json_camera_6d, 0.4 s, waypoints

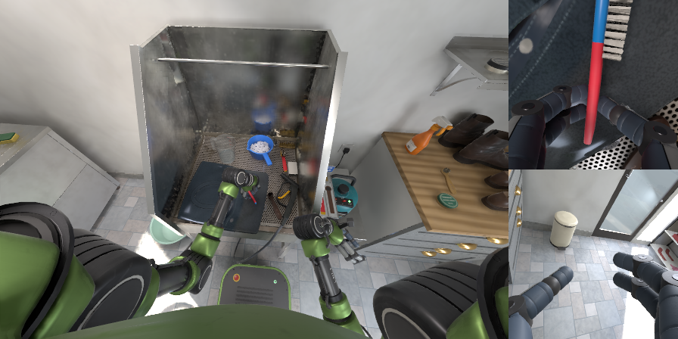R 362 286 598, 78 62 5, -28 42 -86, 41, tips 0 -30 145, 12 29 146, -12 28 146. L -18 128 879, 0 57 82, 87 -41 28, 6, tips 0 11 144, 12 -12 146, -12 -12 146. Base. Head 5 55. Camera 1650, 0 -57 -82
{"right": {"position": [0.362, 0.286, 0.598], "rotation": [0.561, -0.660, -0.499, -0.278, 0.418, -0.865], "gripper": 0.041, "thumb": [0.000, -0.030, 0.145], "index": [0.012, 0.029, 0.146], "middle": [-0.012, 0.028, 0.146]}, "left": {"position": [-0.018, 0.128, 0.879], "rotation": [-0.497, -0.711, 0.497, 0.868, -0.409, 0.283], "gripper": 0.006, "thumb": [0.000, 0.011, 0.144], "index": [0.012, -0.012, 0.146], "middle": [-0.012, -0.012, 0.146]}, "base": [0.000, 0.000, 0.000], "head": [0.086, 0.960]}

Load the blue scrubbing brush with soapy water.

{"right": {"position": [0.362, 0.286, 0.598], "rotation": [0.561, -0.660, -0.500, -0.278, 0.419, -0.864], "gripper": 0.042, "thumb": [0.000, -0.030, 0.145], "index": [0.012, 0.029, 0.147], "middle": [-0.012, 0.028, 0.146]}, "left": {"position": [-0.017, 0.108, 0.851], "rotation": [-0.498, -0.711, 0.496, 0.867, -0.410, 0.283], "gripper": 0.000, "thumb": [0.000, -0.003, 0.138], "index": [0.012, 0.001, 0.141], "middle": [-0.012, 0.000, 0.141]}, "base": [0.000, 0.000, 0.000], "head": [0.084, 0.960]}
